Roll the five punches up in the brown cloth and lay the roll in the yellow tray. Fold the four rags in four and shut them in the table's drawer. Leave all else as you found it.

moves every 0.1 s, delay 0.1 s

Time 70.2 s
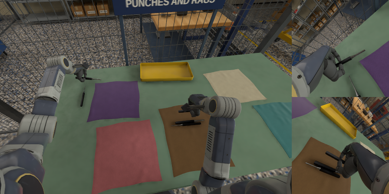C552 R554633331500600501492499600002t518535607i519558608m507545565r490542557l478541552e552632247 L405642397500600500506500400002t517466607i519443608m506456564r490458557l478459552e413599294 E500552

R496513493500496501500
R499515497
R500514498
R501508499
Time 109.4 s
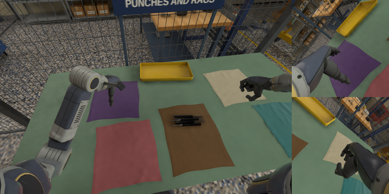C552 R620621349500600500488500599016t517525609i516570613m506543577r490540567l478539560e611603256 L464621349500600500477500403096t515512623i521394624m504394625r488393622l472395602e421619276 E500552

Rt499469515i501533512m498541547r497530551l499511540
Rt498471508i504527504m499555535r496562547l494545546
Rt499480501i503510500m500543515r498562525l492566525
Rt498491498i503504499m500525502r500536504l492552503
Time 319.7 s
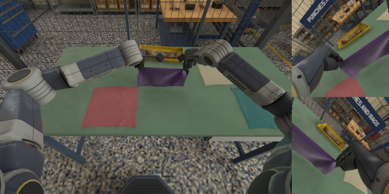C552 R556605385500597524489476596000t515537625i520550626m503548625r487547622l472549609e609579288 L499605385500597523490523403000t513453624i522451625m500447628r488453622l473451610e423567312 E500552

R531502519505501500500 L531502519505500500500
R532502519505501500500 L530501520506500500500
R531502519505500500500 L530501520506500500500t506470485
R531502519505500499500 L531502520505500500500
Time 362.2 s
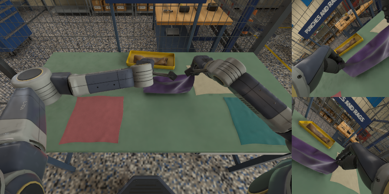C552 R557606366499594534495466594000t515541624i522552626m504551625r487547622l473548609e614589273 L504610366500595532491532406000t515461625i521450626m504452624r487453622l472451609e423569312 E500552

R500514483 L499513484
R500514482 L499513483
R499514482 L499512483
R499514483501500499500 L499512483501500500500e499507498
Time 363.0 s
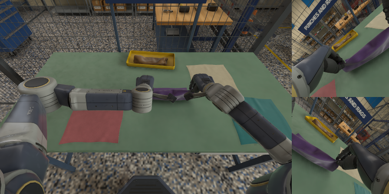C552 R557618353500593536495464593000t515541624i522552626m504551625r487547622l473548609e613601255 L504621353500594534491534406000t515461625i521450626m504452624r487453622l472451609e422577310 E500552

R499515483501500500500e496509477 L499513483502500500500
R500515483501500500500e496507476 L498513483
R500514483502500500500e495508475 L499513483501500500500
R499514483e494507475 L499513483501500500500
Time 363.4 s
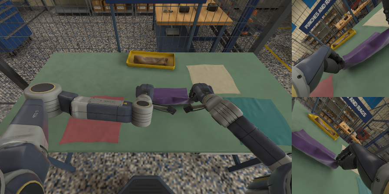C552 R557625346500593538495462592000t515541624i522552626m504551625r487547622l473548609e611605244 L503627346500593536491536407000t515461625i521450626m504452624r487453622l472451609e423581309 E500552

R500515484501500500500e494505476 L500513483502500500500
R500515484501500500500e495503476 L499512483
R500514484501500500500e500498479 L499513483501500500500
R499514484502500500500e504492483 L499512484502500500500
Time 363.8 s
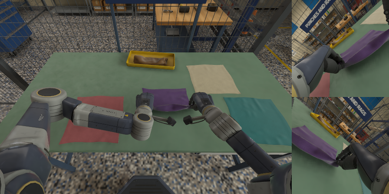C552 R557631339500592540495460592000t515541624i522552626m504551625r487547622l473548609e609606233 L503633339500592538491538408000t515461625i521450626m504452624r487453622l472451609e424586308 E500552

R500514484e506490485 L499512484
R500513484501500500500e506490487 L499511485501500500500
R499511485501500500500e505490489 L499509485502500500500
R499509486501500500500e504491491 L499507486
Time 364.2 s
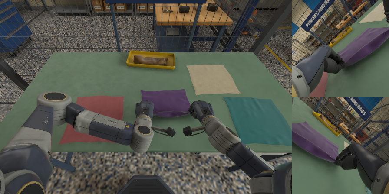C552 R557638332500591542495458591000t515541624i522552626m504551625r487547622l473548609e611602227 L503638332500591541491541409000t515461625i521450626m504452624r487453622l472451609e426589307 E500552

R500507487502500500500e503492490 L500506487502500500500
R500506488502500500500e503493490 L500505488502500500500
R500505489e504492495 L499503489
R499504491501500500500e506491499 L499502491501500500500
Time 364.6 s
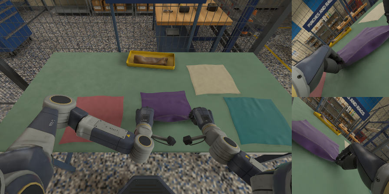C552 R557641327500590544495456590000t515541624i522552626m504551625r487547622l473548609e612598223 L503640327500590543491543410000t515461625i521450626m504452624r487453622l472451609e428592307 E500552

R499502495e504494502 L499502494501500500500
R499500498e502498501
Re501499500
hold
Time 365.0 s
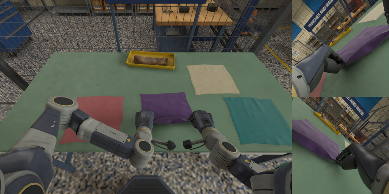C552 R557641326500589545495455589000t515541624i522552626m504551625r487547622l473548609e613597223 L503641326500590544491544411000t515461625i521450626m504452624r487453622l472451609e429593306 E500552

Rl500501500 Lt504469485i498519491m501506496
Rt502521490i498489495m500498497r500505501l499505500 Lt503479490i499510495m501499498r500494500l499495501
Rt500500498i499505499m500510500r500513501l497518502 Lt501499498i500493501m500487501r500488501l499488501
R499499499501500500500t500485500i499515501m500516501r499520500l498521501 Lt500514500i500483500m500482501r499480500l500481500
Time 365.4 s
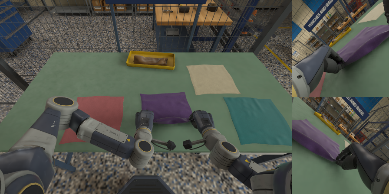C552 R557641326500589545495455589000t515541624i523553626m504552625r487550622l472551609e613597223 L503641326500590544490544410000t515460624i521449626m504450624r487450622l471448610e429593306 E500552

Rt500481500i499517499m500514500r500514499l500515500 Lt500518501i499483500m500485501r500485500l501482499
Rt500482501i499514499m500512500r501507499l502505498 Li500485499m500488500r501493499
R500500499t500493500i499506499m500506500r501506500l502504499 Lt500507500i500494499m500494500r501494500
Lt500501500
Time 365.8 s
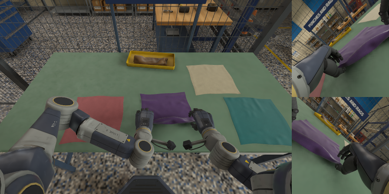C552 R557641326500589546495454589031t515523624i521570625m504569625r487566622l472569610e613597222 L503641326500590544490544410030t515476624i521430625m504431625r488434622l472428609e429593306 E500552

Rr500503500
hold
hold
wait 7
R500492497497499499500t500491500i500509500m500509500r500510500l500510500e515485515 L499492497498500500500t500509500i500491500m500492500r500492500l501492500
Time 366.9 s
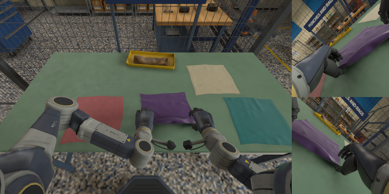C552 R558641326500589545495455589033t515523624i521571625m504571625r488570622l473572610e613597222 L503641325500590543490543410032t515477624i521430625m504429625r488429622l472428609e429593306 E500552

R501484496494498499500t500487500i500512500m500513500r500511500l500511500e527469529 L498484497495500500500t500513500i500487500m500487500r500489500l501489500
R502477500491496499500i500511500r500511500e530458538 L496478500492500500500r500489500
R502475505489496498500m500505500l500505499e526454544 L496475505491500500500l500495500
R501478513489497498500e517460547 L497479513490501500500l500497500
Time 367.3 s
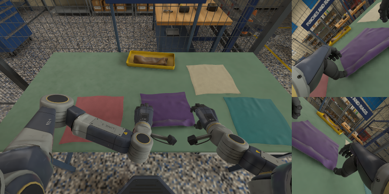C552 R559632327500595532490468594057t515511624i521583625m504583625r488583622l473584609e624580238 L502631326500595532490532406057t515489624i521417625m504417625r488417622l473416609e425589307 E500552

R500485522490499499500e509469547 L498485522490501500500
R500489527490500500500l500501500 L498489527490500500500l500499500
R500490528491500500500 L498490528491500500500
R501490527491500500500 L499490528491500499500e494489502
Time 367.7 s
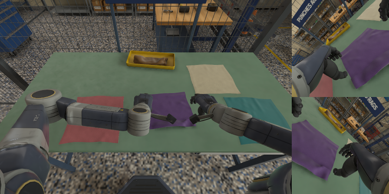C552 R559628337500598519489481598058t515510624i521583625m504583625r488583622l472586609e626566257 L502628336499598519490519402058t515490624i521417625m504417625r488417622l473415609e421584307 E500552

R501490526491500500500 L499490527492500499500e498486504
R500491523493500500500 L499491523493500500500
R499493518495500501500 L499493517494500500500
R500496509497501501500 L499496509
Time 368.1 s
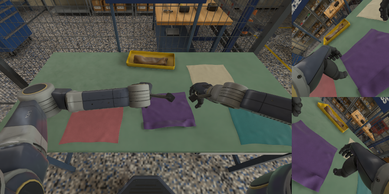C552 R559624346500600508489492599058t515510624i521583625m504583625r488583622l472586609e624555269 L502624346500600507490507401058t515490624i521417625m504417625r488417622l473415609e420579309 E500552

hold
hold
hold
hold
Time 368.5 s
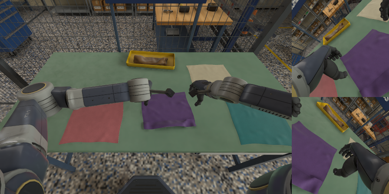C552 R560624347499600507489493599058t515510624i521583625m504583625r488583622l472586609e623554270 L502624347500600507490507401058t515490624i521417625m504417625r488417622l473415609e420579309 E500552

hold
L499500499
R499500499 L499500499
L499500499
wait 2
R497506496499499499500t500504500i500498500m500499500r500498500l500497500 L499506494499498500500t500497500i500502500r500502500l500502500
R495513492498499499500t500512500i500495500m500497500e499506505 L499513489498497500500t501488499i500506500m500503500
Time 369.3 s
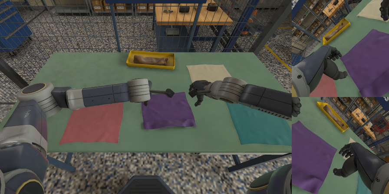C552 R559625347500600506489494599057t515511624i521583625m504583625r488583622l473585609e623555271 L501625346500600507491507401057t515489624i521417625m504417625r488417622l473415609e420580309 E500552

R494517490497500500500t500505500i500498500m500499500l500498500e498509504 L499517486498496500500t500496500i500502500m500501500
R493519489497500500500t500512499i500494499m500496499e499511504 L499519485497496500500t500488499i500507500m500505500
R494522490t500495500i500501500m500499500e499514503 L499521486497497499500t499505500i500499500m500501500
R496522493499499500500e498517502 L499522490499497500500
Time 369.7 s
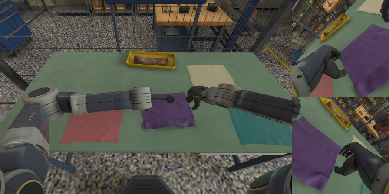C552 R557632343500600503489497599043t515521624i521578625m504580625r488581622l472583609e623560272 L502632341500600503496503400043t515480624i521423625m504420625r488419622l473417609e421585307 E500552

R498520496e498516501 L499521495
R499517498 L499519498
R499510499 L499510499
hold
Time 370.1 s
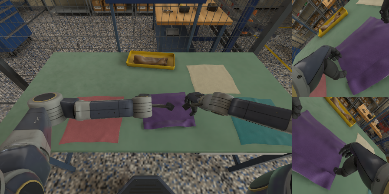C552 R556641342500600502488498599052t515513624i521580625m504580625r488581622l472583609e622566272 L501641339499600502498502400052t514487624i521420625m504420625r488419622l473417609e422589306 E500552

L499499499
hold
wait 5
R499501499 L499501499
R499503499 L500503499
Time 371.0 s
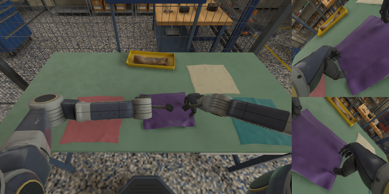C552 R556642342500600502488498599052t515513624i521580625m504580625r488581622l472583609e622566272 L501642339500600502498502400052t514487624i521420625m504419625r488419622l473417609e422589306 E500552

R499505499 L500506499
R500506499 L499506499
R500506499 L499506499
R500505499 L499505499
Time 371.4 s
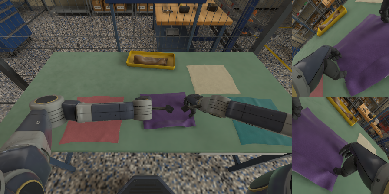C552 R556645342500600502488498599052t515513624i521580625m504580625r488581622l472583609e622568272 L501644339500600502498502400052t514487624i521420625m504419625r488419622l473417609e422590305 E500552

hold
hold
hold
Rt500504501i500496500m500496500r500496500l500496500 Lt501496500i500504500m500504500r500504500l500504500
Rt500505500i500495500m500495500r500495500l500495500 Lt501495500m500505500r500505500l500505500
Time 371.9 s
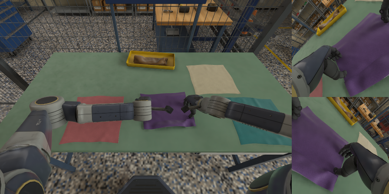C552 R556645342500600502488498599051t515513624i521580625m504579625r488580622l472582609e622569272 L501645339500600502498502400051t515486624i521421625m504420625r488419622l473418609e422590305 E500552

Ri500495500m500495500r500495500l500495500 Li500505500r500505500
Rt500505500i500495500m500495500r500495500l500495500 Lt500496500i500504500m500505500r500506499l500505500
Rt500504500i500495500m500495500r500495500l500495500 Lt500496500i500504500m500505500r500506499l500505500
Rt500504500i500495500m500495500r500494500l500495500 Li500504500m500505500r500506500l500505500
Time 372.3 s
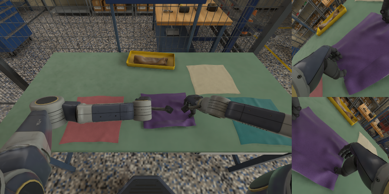C552 R556645342500600502488498599042t515516624i521574625m504573625r488574622l472576609e622568272 L501645339500600502498502400041t515482624i521426625m504426625r488426622l473424609e422590305 E500552

Rt500505500i500495500m500495500r500494500l500495500 Lt500496500i500504500m500505500r500505500l500505500
Ri500495500m500495500r500494500l500495500 Li500504500m500505500r500504500l500505500
Rt500505500i500495500m500495500r500494500l500495500 Lt500496500i500503500m500505500r500505500l500505500
Rt500505500i500495500m500495500r500494500l500495500 Lt500496500i500504500m500505500r500505500l500505500
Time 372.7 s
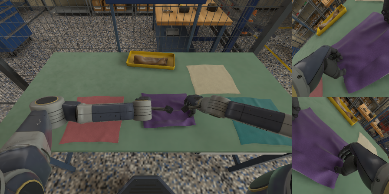C552 R556645342500600502488498599032t515520624i521567625m504566625r488566622l472569609e622568272 L501645339500600502498502400031t515478624i521432625m504433625r488433621l473431609e422590305 E500552

Rt500505500i500495500m500495500r500494500l500495500 Lt500496500m500505500r500505500l500505500
Rt500505500i500495500m500495500r500494500l500495500 Lt500496500i500504500m500505500r500505500l500505500
Rt501505500i500495500m500495500r500494500l500495500 Lt500496500i500504500m500505500r500505500l500505500
Rt501505500i500495500m500495500r500494500l500495500 Lt500496500m500505500r500505500l500505500
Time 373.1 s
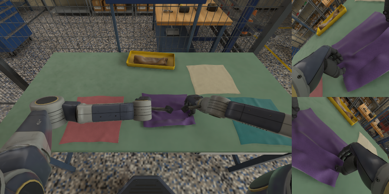C552 R556645342500600502488498599021t514525624i521561626m504560625r488559622l472562609e622568272 L501645339500600502498502400021t515474624i521436625m504439625r488439622l472437609e422590305 E500552

Rt501505500i500494500m500495500r500494500l500495500 Lt500496500i500504500m500505500r500505500l500505500
Rt500505500i500494500m500495500r500494500l500495500 Lt500496500i500504500m500505500r500505500l500505500
Rt500506500i500494500m500495500r500494499l501495500 Lt500496500i500504500m500505500r500505500l500505500
Rt500506500i500494499m500495500r500494499l501495500 Lt500495500i500504500m500505500r500505500l500505500
